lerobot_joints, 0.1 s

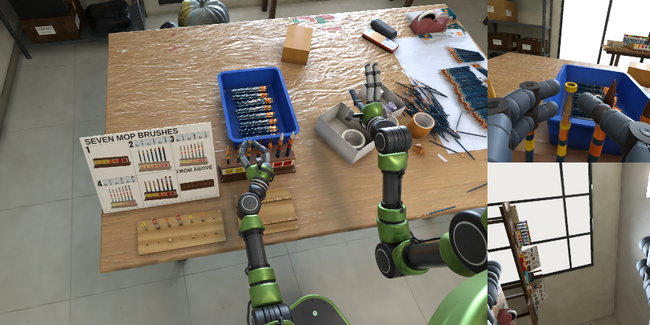R joints 25 5 131 0 -70 0, 598 -462 1159, 88 -41 26, -23 11 97, 126, tips 0 -75 146, 12 74 147, -12 74 147. L joints -25 16 77 87 -34 6, 705 -124 945, 94 -33 -2, -33 -94 2, 18, tips 0 18 146, 12 -17 147, -12 -17 146. Torso joints 583. Base. Camera 195 296 1912, 41 -32 -85, -57 -82 3
{"right_j1.pos": 25.1, "right_j2.pos": 4.5, "right_j3.pos": 130.9, "right_j4.pos": 0.2, "right_j5.pos": -70.3, "right_j6.pos": -0.1, "right_grip.pos": 100, "right_thumb_x.pos": 0.0, "right_thumb_y.pos": -74.9, "right_thumb_z.pos": 145.6, "right_index_x.pos": 11.5, "right_index_y.pos": 73.7, "right_index_z.pos": 146.7, "right_middle_x.pos": -11.5, "right_middle_y.pos": 73.7, "right_middle_z.pos": 146.7, "left_j1.pos": -25.0, "left_j2.pos": 15.5, "left_j3.pos": 76.7, "left_j4.pos": 86.7, "left_j5.pos": -34.3, "left_j6.pos": 5.5, "left_grip.pos": 14, "left_thumb_x.pos": 0.0, "left_thumb_y.pos": 18.1, "left_thumb_z.pos": 145.7, "left_index_x.pos": 11.5, "left_index_y.pos": -17.1, "left_index_z.pos": 146.8, "left_middle_x.pos": -11.5, "left_middle_y.pos": -16.9, "left_middle_z.pos": 146.4, "t1.pos": 582.7, "forward.pos": 0.0, "left.pos": 0.0, "turn_left.pos": 0.0}

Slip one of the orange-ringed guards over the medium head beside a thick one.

{"right_j1.pos": 25.0, "right_j2.pos": 4.5, "right_j3.pos": 130.9, "right_j4.pos": 0.1, "right_j5.pos": -70.2, "right_j6.pos": -0.1, "right_grip.pos": 100, "right_thumb_x.pos": 0.0, "right_thumb_y.pos": -74.8, "right_thumb_z.pos": 145.6, "right_index_x.pos": 11.5, "right_index_y.pos": 73.6, "right_index_z.pos": 146.8, "right_middle_x.pos": -11.5, "right_middle_y.pos": 73.6, "right_middle_z.pos": 146.8, "left_j1.pos": -25.0, "left_j2.pos": 15.0, "left_j3.pos": 77.4, "left_j4.pos": 86.4, "left_j5.pos": -34.3, "left_j6.pos": 5.9, "left_grip.pos": 14, "left_thumb_x.pos": 0.0, "left_thumb_y.pos": 17.6, "left_thumb_z.pos": 145.7, "left_index_x.pos": 11.5, "left_index_y.pos": -17.5, "left_index_z.pos": 146.3, "left_middle_x.pos": -11.5, "left_middle_y.pos": -17.2, "left_middle_z.pos": 146.4, "t1.pos": 582.7, "forward.pos": -0.1, "left.pos": 0.1, "turn_left.pos": 0.0}
